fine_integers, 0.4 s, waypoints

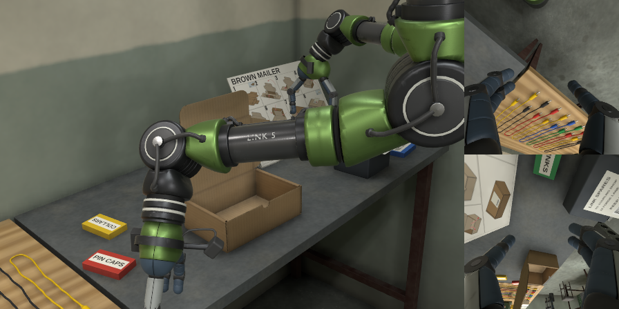R 525 -374 169, -5 20 -98, -98 -22 0, 85, tips 0 -52 145, 12 50 147, -12 50 146. L 350 399 100, 11 1 -99, -51 86 -5, 85, tips 0 52 145, 12 -51 147, -12 -51 147. Base. Camera -101 785 575, 57 -73 -38, -80 -60 -5
52466,-37406,16857,-23458,18733,2455,8532,0,-5201,14542,1151,5043,14666,-1152,5041,14645,35040,39902,10033,-7976,29210,-311,8542,0,5158,14531,1151,-5103,14669,-1152,-5085,14661,0,0,0

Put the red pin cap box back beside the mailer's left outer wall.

52256,-37511,16974,-23442,18712,2423,8567,0,-5274,14566,1151,5079,14664,-1151,5077,14643,34826,39806,10174,-7966,29179,-310,8589,0,5182,14529,1152,-5137,14667,-1151,-5149,14637,1186,516,-292
